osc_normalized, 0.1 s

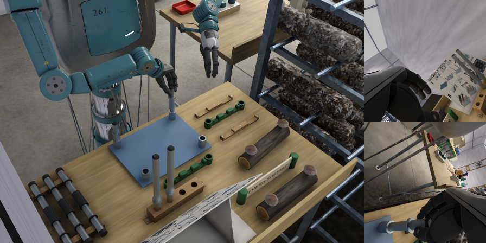R 265 133 150, 33 19 -93, -50 87 0, 12, tips 16 32 124, 24 60 125, 7 58 125. L 414 172 308, 46 -26 -85, -73 42 -53, 36, tips 15 -21 124, 24 -72 125, 6 -72 125. Base. Camera 1116 -538 1066, -54 46 -70, 62 78 3

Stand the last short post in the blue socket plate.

[0.014, 0.006, -0.038, -0.009, 0.029, 0.000, 0.99, 0.000, 0.000, 0.000, 0.000, 0.000, 0.000, 0.000, 0.000, 0.000, 0.000, 0.000, 0.000, 0.000, 0.000, 0.000, 0.24, 0.000, 0.000, 0.000, 0.000, 0.000, 0.000, 0.000, 0.000, 0.000, 0.000, 0.000, 0.000]
